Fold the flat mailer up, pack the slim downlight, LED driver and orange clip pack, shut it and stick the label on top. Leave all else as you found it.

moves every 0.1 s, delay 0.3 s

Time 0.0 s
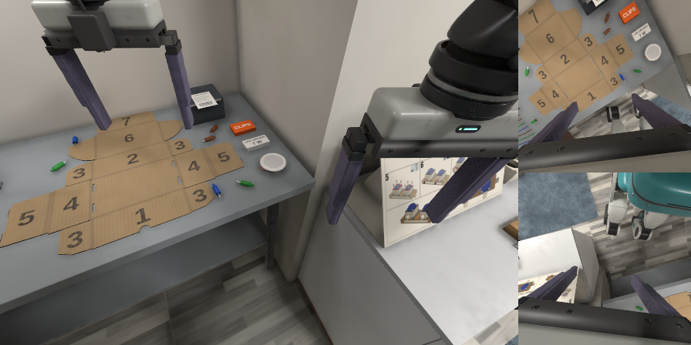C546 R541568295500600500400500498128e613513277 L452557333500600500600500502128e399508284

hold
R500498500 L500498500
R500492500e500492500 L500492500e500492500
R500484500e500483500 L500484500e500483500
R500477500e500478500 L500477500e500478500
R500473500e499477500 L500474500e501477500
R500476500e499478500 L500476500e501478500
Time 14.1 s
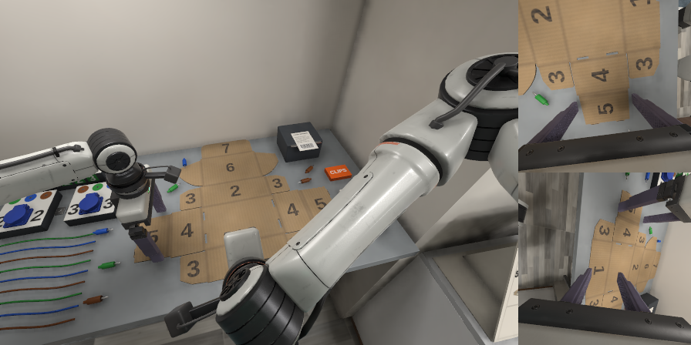C546 R491614301487582556481443580060e557531303 L437633325500600500523500403128e383553274

hold
L500504500500500500472
hold
hold
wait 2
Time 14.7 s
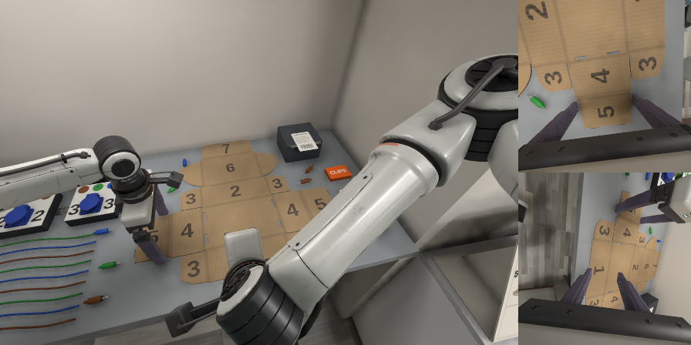C546 R491614302487582556481443580060e557531303 L438635325500600500523500403128e384554275

hold
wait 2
R501506498 L500502500
R501510496 L500500498
R500508496 L501499492
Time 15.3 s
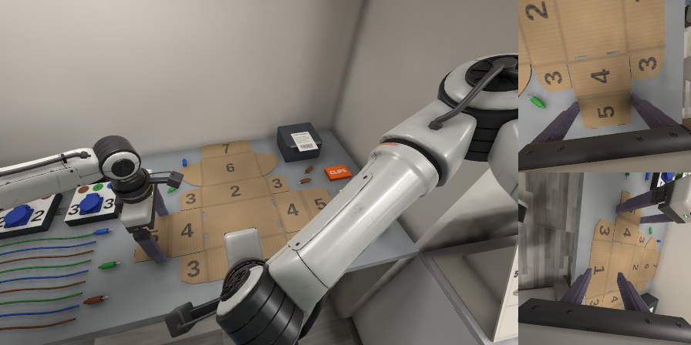C546 R490614302487582556481443580060e557531303 L438635325500600500523500403121e384554275

L503498487
L502490491497501499500
L501481497493501498500
L500477501492500498500
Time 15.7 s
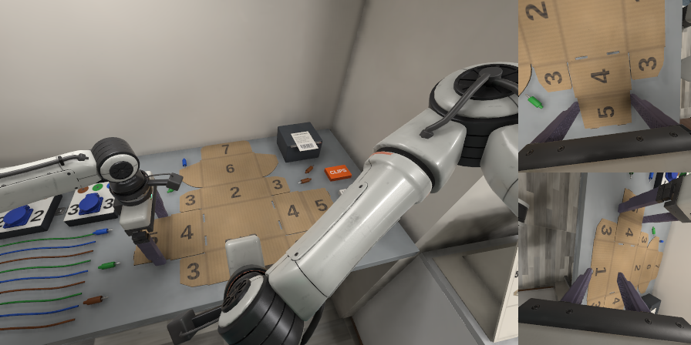C546 R491617300487582556481443580060e556533303 L438635323500600500523500403121e383554274

R500502501 L500478501492500499500
R499509507 L500486501495500499500
R498518513
R497523515
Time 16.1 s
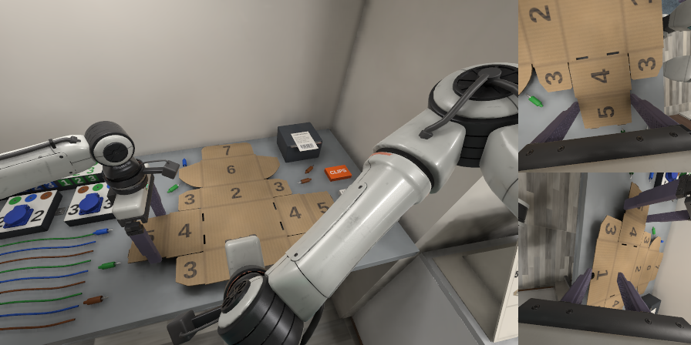C546 R491617300487582556481443580060e556533303 L438627322502600491522491403121e383552275

R497521514500500500460
R498512508500500500460
R499504502500500500460
hold
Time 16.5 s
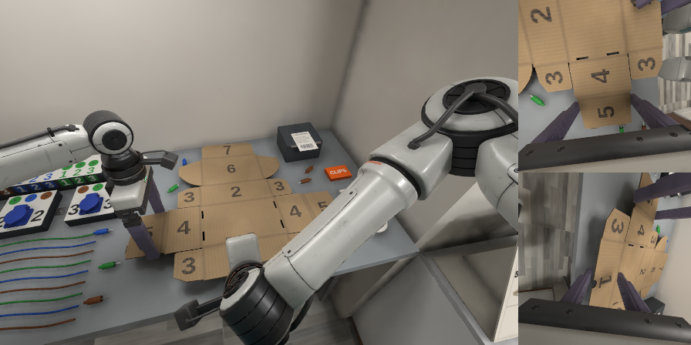C546 R490625306487582556481443580060e557536303 L438625322503599488522488403121e384551276

R500500500500500500460
R500500500500500500472
L498500500
R503506498 L497506500501500501500
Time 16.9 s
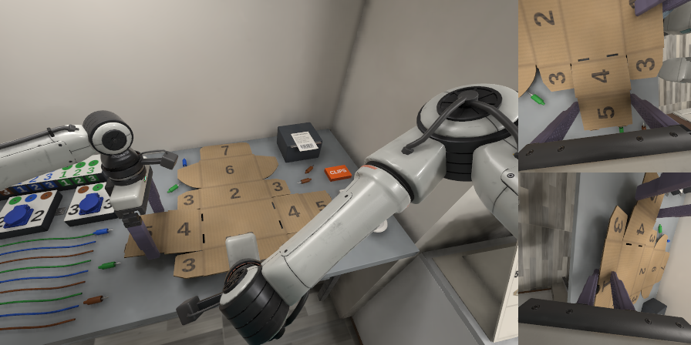C546 R489626307487582556482442580019e556538303 L439625322503599488523488404121e384551276

R503506499 L497512500503500501500
R503506499 L498514501503499501500
R502505500 L499515502503499501500
R501504501 L500516502504499501500
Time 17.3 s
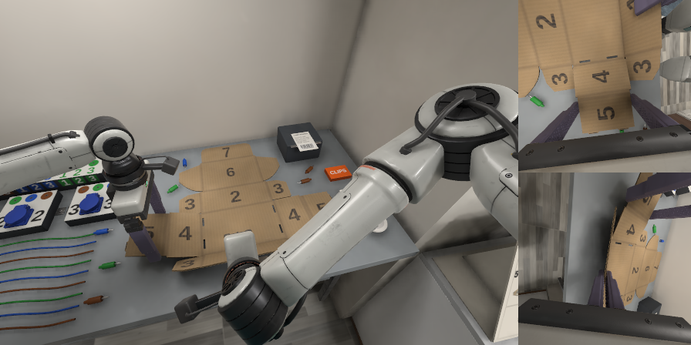C546 R488625309486580559482439578004e556538303 L439627321502600492522492403121e384552276

R500502502495500499500 L500515501505499501500
R500500505487500497500 L500509500
R499497507479500495500
R498496509474500494500
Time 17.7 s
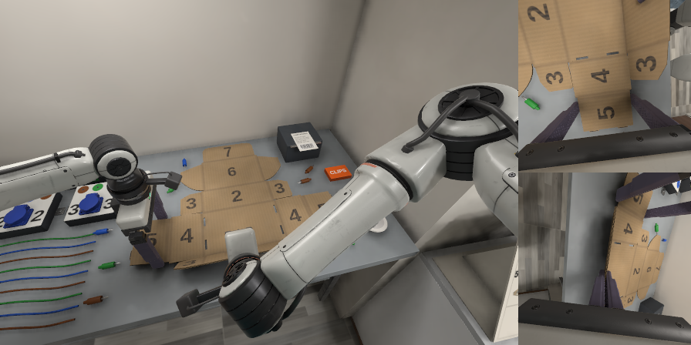C546 R489626310487581557482442579003e557538303 L439634321501600497521497402121e383554274

R498497510472501494500
R498498510472501494500
R498498509474501494540
R498499505484501496540
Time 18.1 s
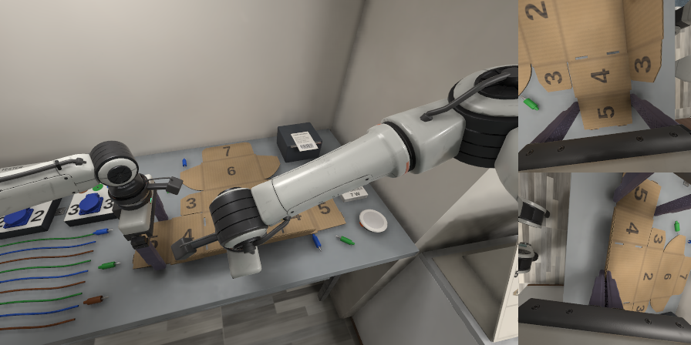C546 R488625313494596527478472594003e561533303 L439635321501600500523500403121e382555273

R499500501495500499540
R500500501501500500533
hold
hold
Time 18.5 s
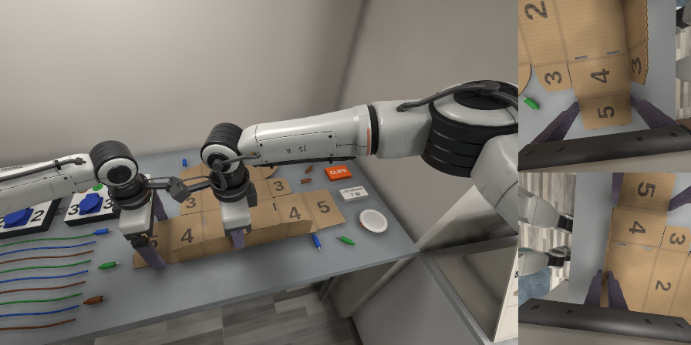C546 R487625316501600495477505597023e557537303 L439635321501600500523500403121e382555273

R500500502
R498500511
R496500520
R495501520
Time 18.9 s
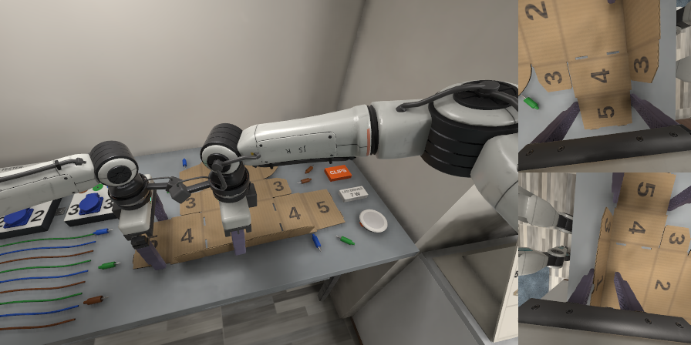C546 R487625316501600496477504597046e557537303 L438635321500600500523500403121e382555273

R496503517
R496505516
R496507515
R497510513 L501501500500502500500
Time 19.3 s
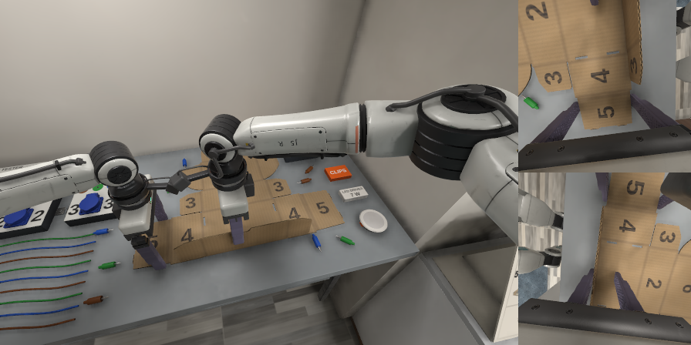C546 R486625323502600496477504597047e554538303 L438635321500600500524500403121e382555273

R498511510
R498510507
R499508504
R501501497
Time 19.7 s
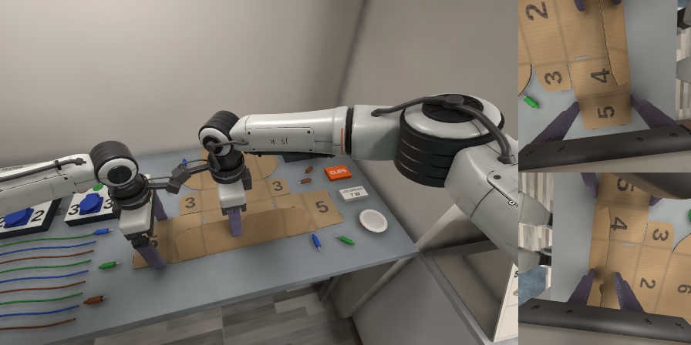C546 R484627328501600496477505597046e550540302 L438635321500600500524500403121e382555273

R503494490
R504492483
R505492479501501501460
R506496475504501501460
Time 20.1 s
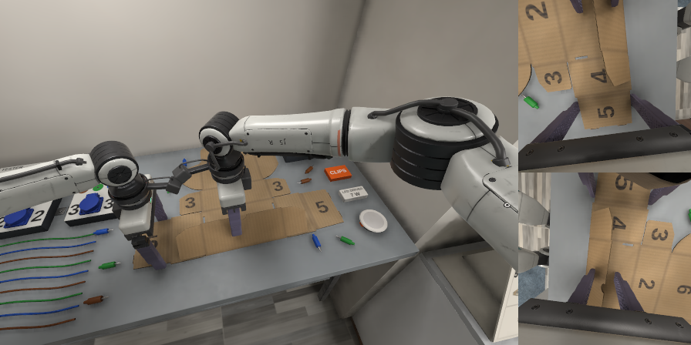C546 R484627329501600496477504597046e549541302 L438635321500600500524500403121e382555273

R506499472507500502460
R504499480505500501460
R502500492501500500477
hold
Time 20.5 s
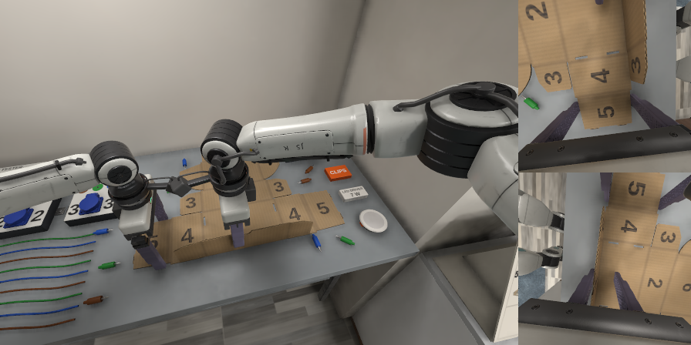C546 R487625319500600501478499598034e556537303 L439635321500600500523500403121e382555273

hold
R500500500 L499501500500500501510
hold
hold
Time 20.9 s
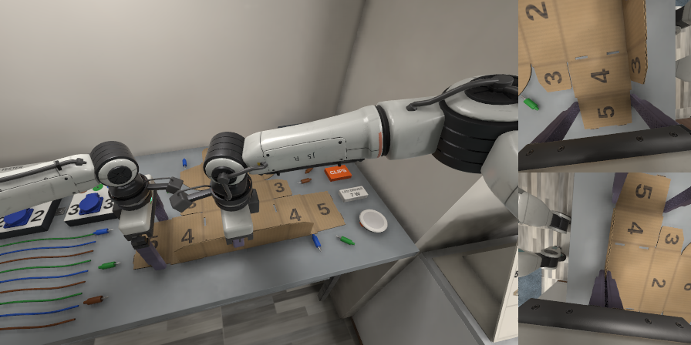C546 R487625316499600504478496597003e559535303 L439635321500600500522500403121e382555273

L499501500500500500500
hold
hold
L500499501
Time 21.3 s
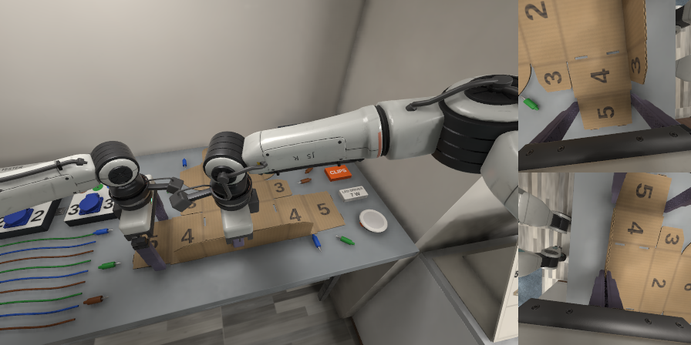C546 R487625316499600503478497597003e559536303 L439635321500600500522500403128e383555273

L500490501
L499480502500497499460
L493477510499483492460
L488478519497469484460e484490484
L485479524497462479500
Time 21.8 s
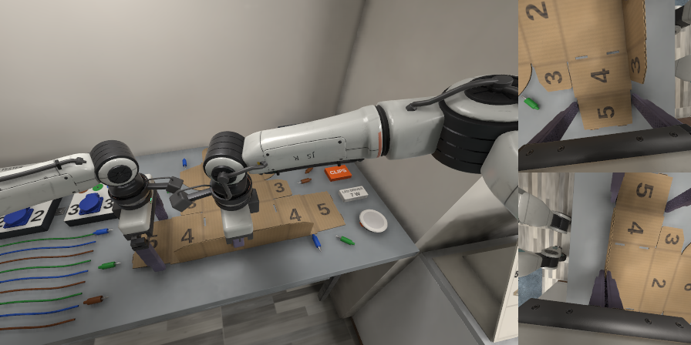C546 R487625315499600503478497597003e559535303 L439634321500600500522500403128e382554273

L486479526497460479460
L490482523493461481460
L495485522488463481460
L500491521483465481460
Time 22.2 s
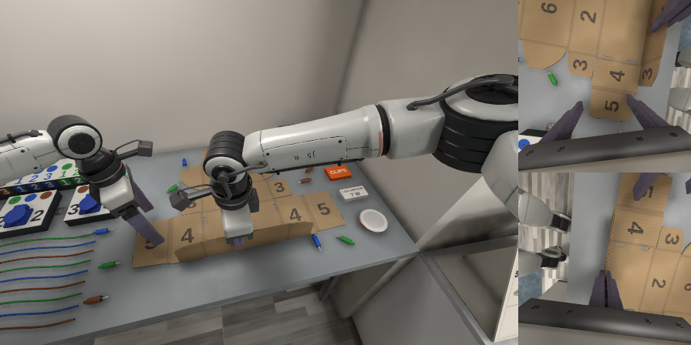C546 R487624316499600503478497597003e559535303 L434623328520598501557489419092e377550267

L504494520480467481460
L507496519479468481460
R500497500 L507496519478467481500e508506508
R500481500 L507496519478467481500
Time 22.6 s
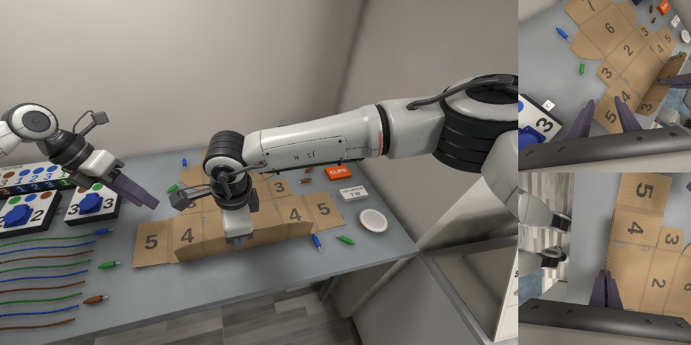C546 R487624316499600503478497597003e559535303 L432617338546588504584457466040e375552265

R500463500 L507495519478467481500
R501454500501500500500 L507496518478467481500
R501453499e504471497 L506496518480470482500
R500453499 L504497512488481489500
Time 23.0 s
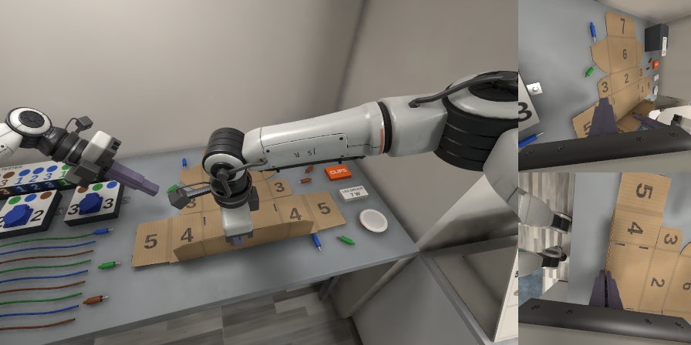C546 R487623315499600503478497597003e559533303 L434615345566575504573434518000e379555269

R499453500 L501499504496493496500
R500454500500500500500 L500500500
R500457500 L503502500
R500473500 L515510503
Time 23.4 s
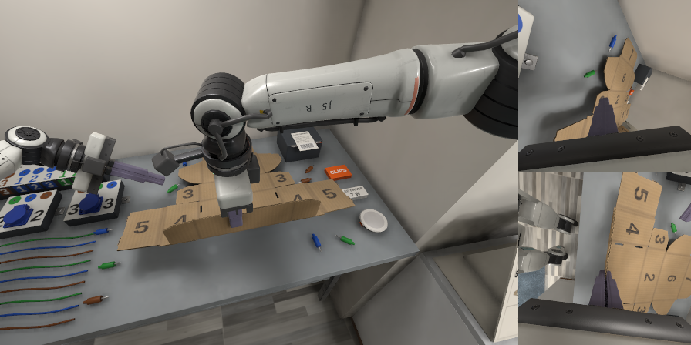C546 R487600315499600505478495597003e562522302 L437613353580557518534433566000e380560268

L528520506
L535526508
L535526508
L534525508
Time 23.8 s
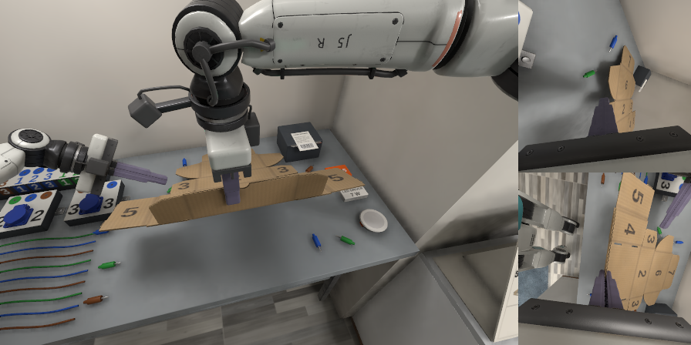C546 R487583316499600505478495597003e562514300 L440615354580557519532433566000e381561268

R500503500 L532523508e520510513
R500516501 L520515507
R500531502 L505504507
R499538501 L498500506
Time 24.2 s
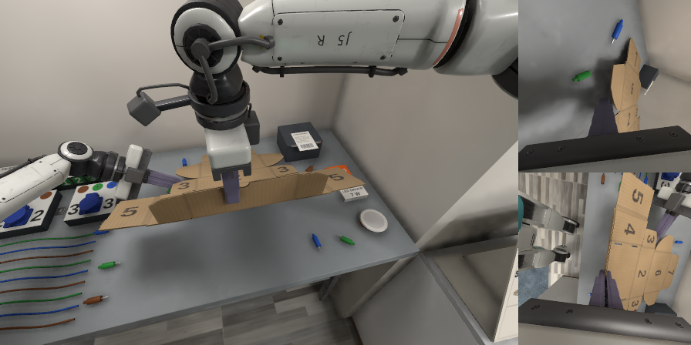C546 R487583315499600505478495597003e562514300 L455626358580557518533433566000e389567274

R500539502 L499499505
R500539503 L501499505
R499538504 L501499505
R498538504 L500499505
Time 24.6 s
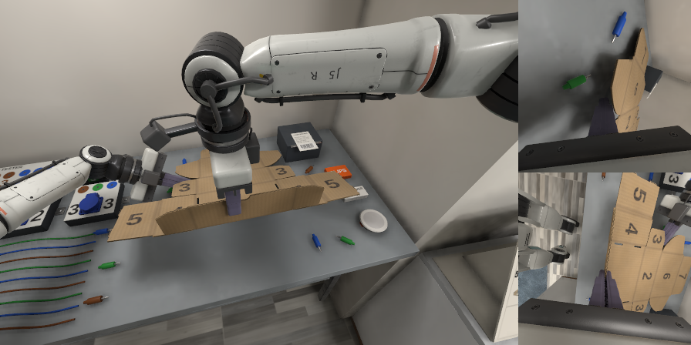C546 R487595316499600504477496597003e562520301 L459630361580557519533433566000e394569277

R499538503 L500500504
R500535501 L500500502
R500530499501500500540
R500518499500500500540
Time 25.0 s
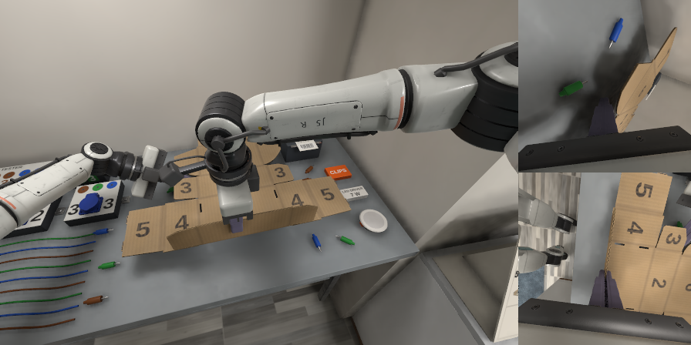C546 R487612316499600504477496597003e561529303 L459630363580557518533433566000e397569280

R500507499500500500540
R500501499500500499540
R501501499499499499540
R500500501499500500540
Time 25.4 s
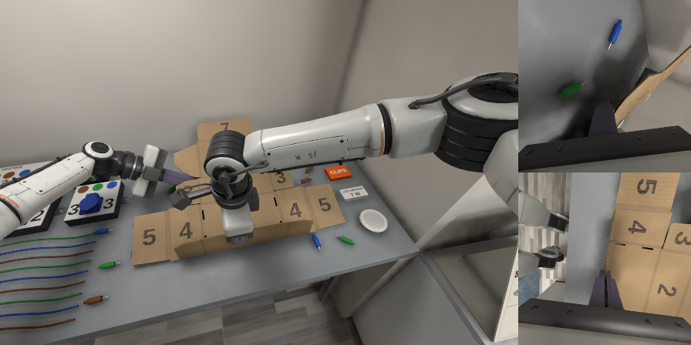C546 R487624317498600505478494597003e559535303 L459630364580557518533433566000e398569280

R500499501500500500540
R500499500500500500525
hold
hold
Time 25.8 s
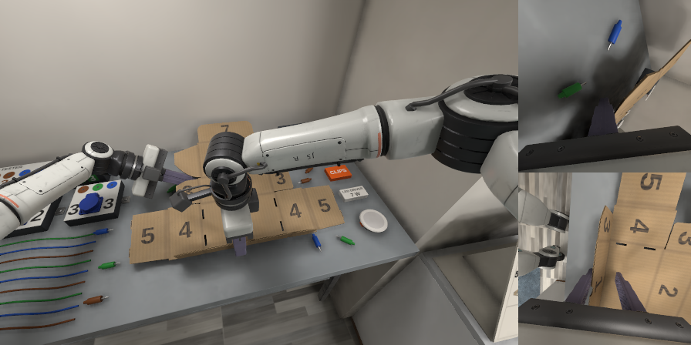C546 R487625317499600505478495597059e559535303 L459630364580557519533433566000e398569280

R500499499
R502493493
R503485487
R502471490e506480499
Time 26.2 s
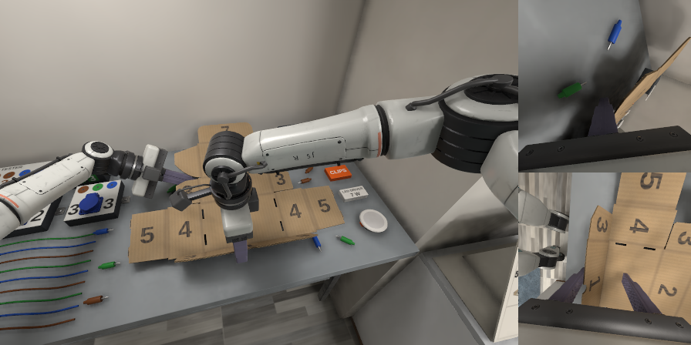C546 R487624317499600505478495597084e559535303 L459630364580557519533433566000e397569280

R501462498500500500460e505475498
R498465509500500500460
R494478518502500500460
R486496527513500503500
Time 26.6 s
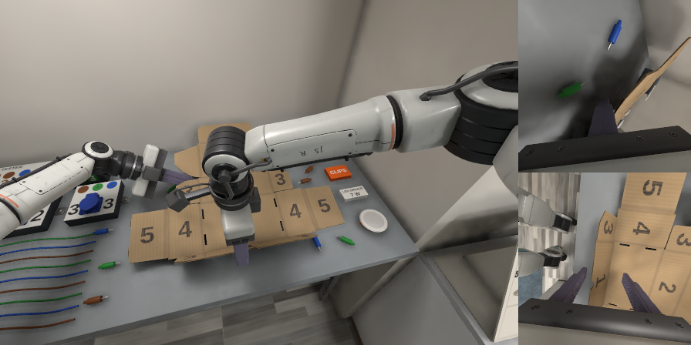C546 R488620313499600505478495597084e561531303 L459630364580557519533433566000e397569280

R480511533525500505500
R479520532531500507460
R481525530532500508460
R484529528532499508472
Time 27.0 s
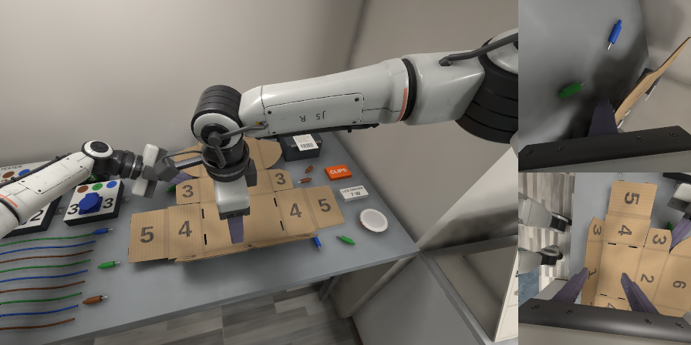C546 R486607319498600509478491597079e560524302 L459630364580557519533433566000e397568280

R485530524530499508500
R489530514519499505500
R495529505
R499528501502500501500
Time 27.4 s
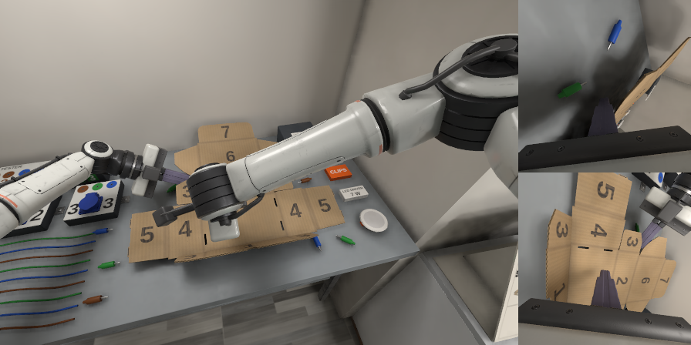C546 R477618334488582556482443580000e552528302 L459629364580557519533433566000e397568280

R500526499
R500520497
hold
hold
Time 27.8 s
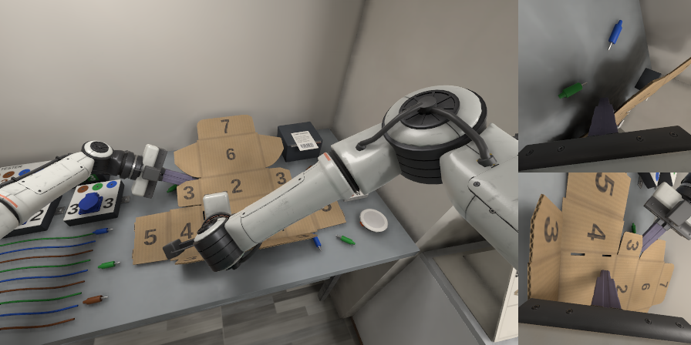C546 R474629339485570570484428568000e546540302 L459630364580557518533433566000e397569280

hold
L503483496502502500500
L505472488505505501500
L506471487512510502500
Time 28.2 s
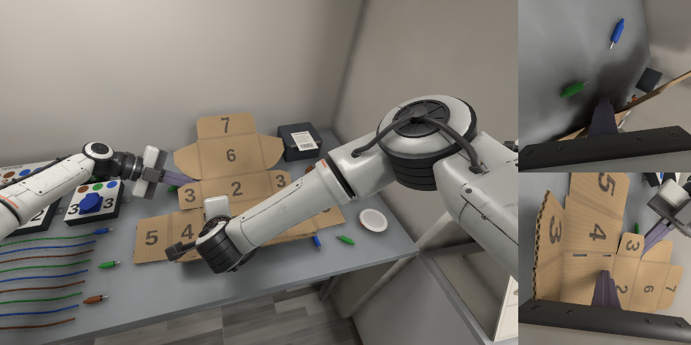C546 R474631339485570569484429569000e546541302 L459630363580557518533433566000e397569280

R500513496 L506477489519514503500
L506482489522515504500e486494490
L507483487522515504500e486493489
L509485485522516503500e488495489
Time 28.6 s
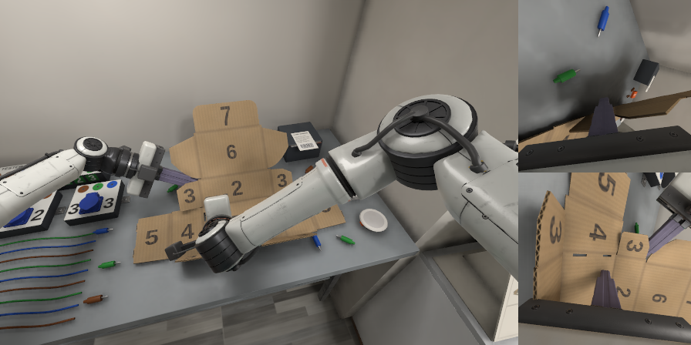C546 R474631339485570570484429568000e546541302 L460623359580558517540428557000e391566276

L509487484521517503500e490498489
L510490484521516504500
L510491483522516504500
L511494481521517504500
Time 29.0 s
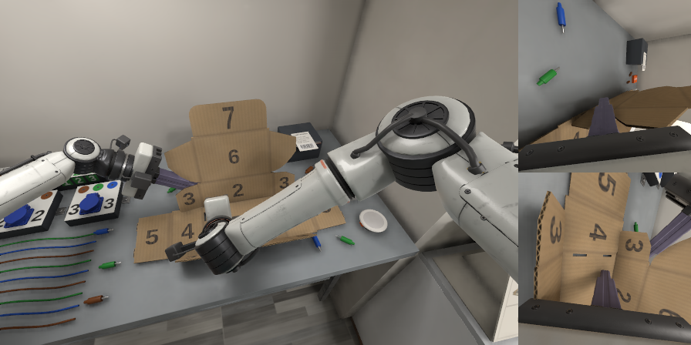C546 R475631339485570570485428568000e546541302 L461619352580558518554419522000e385565270

L511497480521517504500
L510501480521517504500
L509504480520517504500
L509506481517515503500
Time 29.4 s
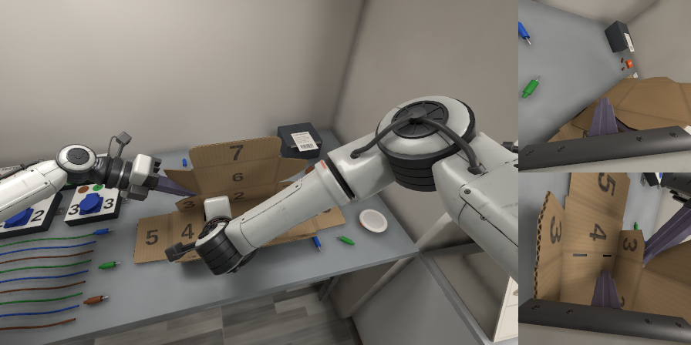C546 R475631339485570570484428568000e546541302 L463618346579558519561421487000e381566265

L510507482513513503500
L511507483507509502500
L510508485
L507500494
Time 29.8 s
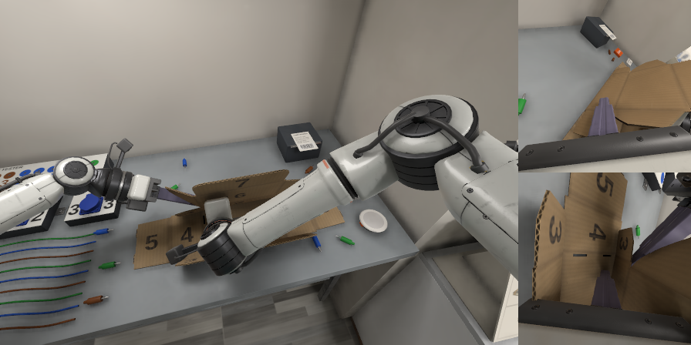C546 R474632338483571568482430569000e546541302 L465620339579557520558438448000e378568260

L504492506e505495514
L499488519
L496490529
L492497535499501500500
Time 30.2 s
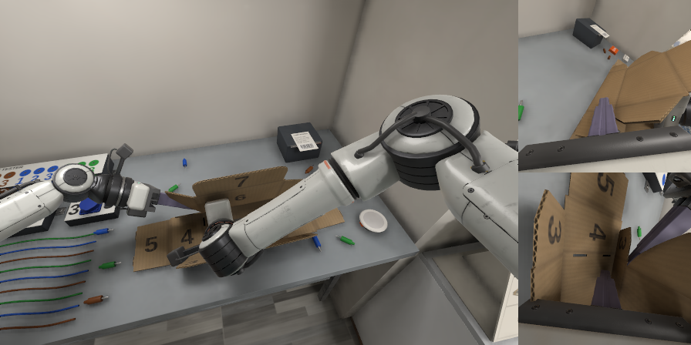C546 R474632337482571568482430569000e547541302 L466621338580556521556443439000e378569259

L491504535
L486514531501499503500
R500506503 L483519527505496507500
R501500502 L481519519509493514500
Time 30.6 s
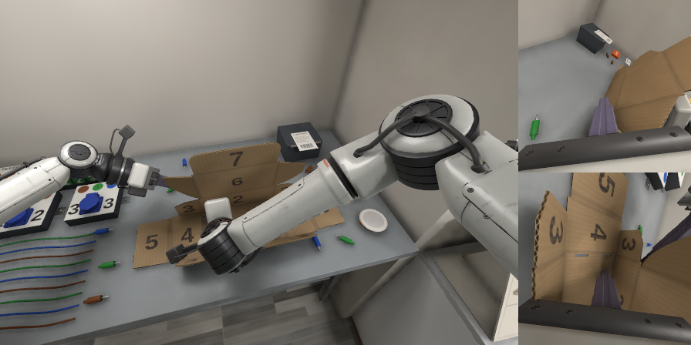C546 R474632337484572567483431570000e546541302 L463617349580557517554442439000e384568268

R503494501500501501530 L479515512512491519500
R512494501491500500500 L479511507514490522500e477481485
R522498499481499500500 L482508504515490521500
R526500499476499500500 L490504502510494513500
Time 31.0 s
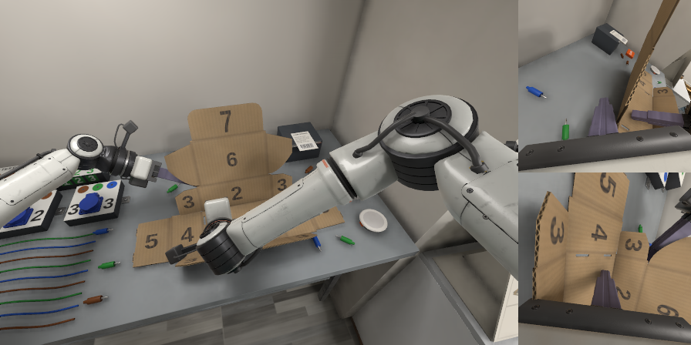C546 R474632337484572567483431570000e546541302 L457623360575562523560449438000e388568272

R526501499474499500500 L497502501
R525502498473498500500
R525500499473498500500
R525501499473498500500
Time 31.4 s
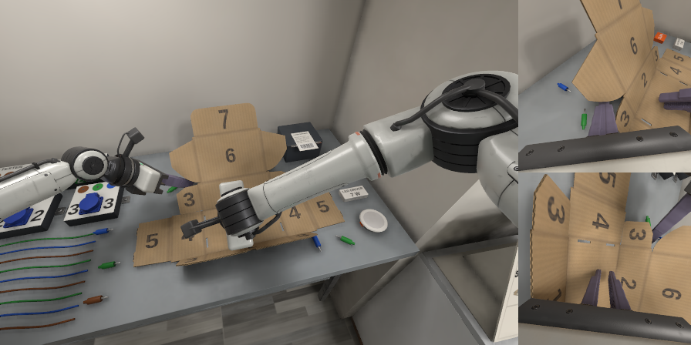C546 R481631337484584552482446582019e558534303 L450627362550574545579482441000e380562267

R523503498475498500500
R514510497485498501500
R504515497495499500500
R500512499 L500500500
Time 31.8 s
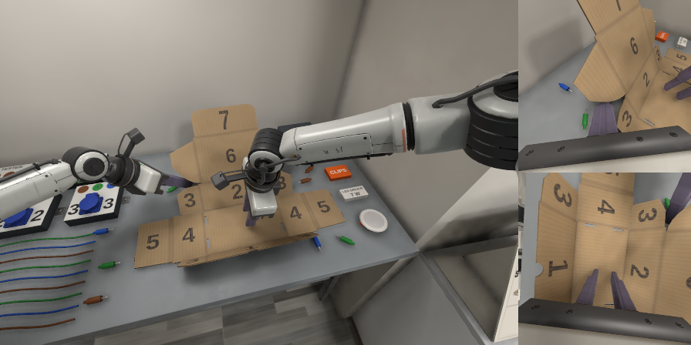C546 R492631337484598515481482596030e568535303 L449627362549574546580484441000e380562267

hold
R500508499500500500500
hold
hold
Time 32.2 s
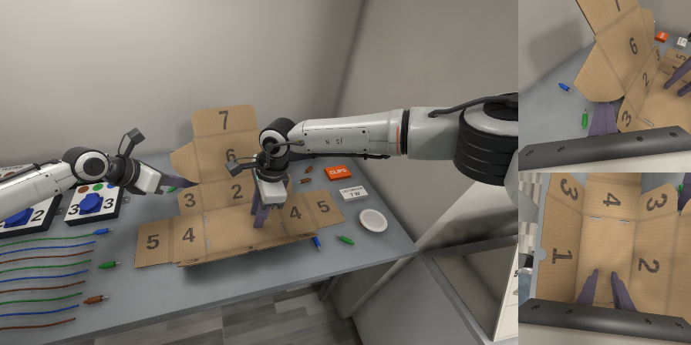C546 R497634337483599496479500598030e568540303 L449627363549574546579484441000e380562267

L493501473505507507500
L489501446509515514500
L502500441508519517500
L521503449506521517500
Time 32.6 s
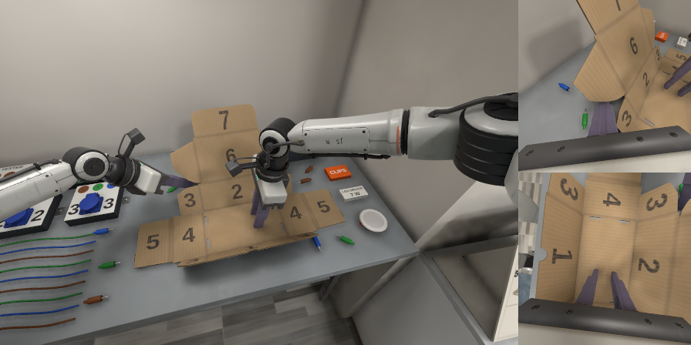C546 R497634337483598496479500598030e568540303 L449627362549574546579484441000e380562267

L532503465505521517500
L534503481505521517500
L534502496504521516500e519503531
L530501507503519514500
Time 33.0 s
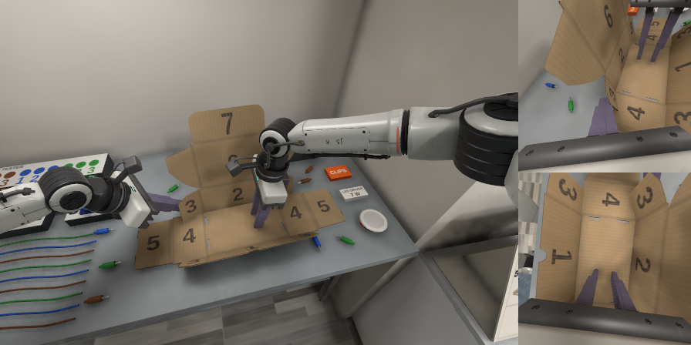C546 R498634337483599497479500598030e568540303 L449627343543578545566507425000e372557257

L526500520501511509500
L520500523498504504500
L504497501
L487493474
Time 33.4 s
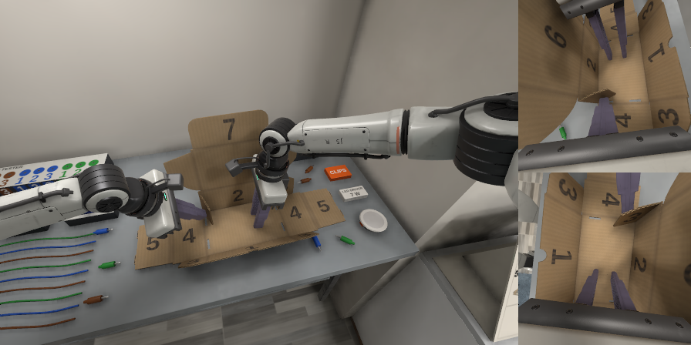C546 R497634337483599496479500598030e568540303 L464627337535586538533527409000e380559268

L475491462499500500500
L471491462497501499500
L469492464495501499500
L468492466494501499500
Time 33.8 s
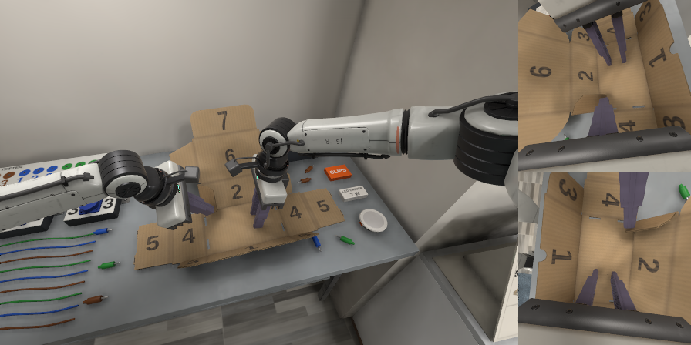C546 R497634337483598496479500598030e568540303 L466626336533588535528527408000e382558271

L474493465494501499500
L483495461495501499500
L494499457
L504502455
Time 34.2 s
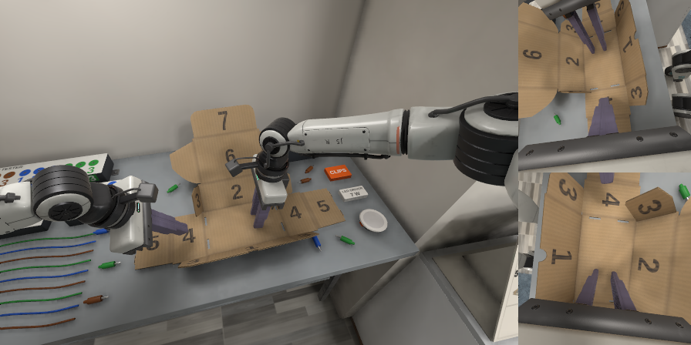C546 R497634337483599496479500598030e568540303 L453621320534589530527521406000e370552256

L512505461
L519508471
L529514488e509517523
L534516504
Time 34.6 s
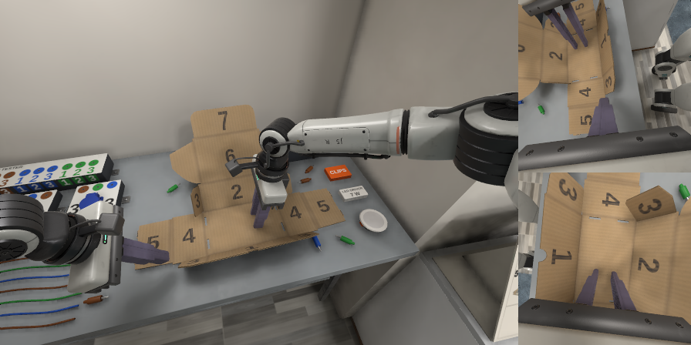C546 R497634337483599496479500598030e568540303 L450620302535590527527518405000e365547243

L513511518
L488505526
L485501538
L496500546
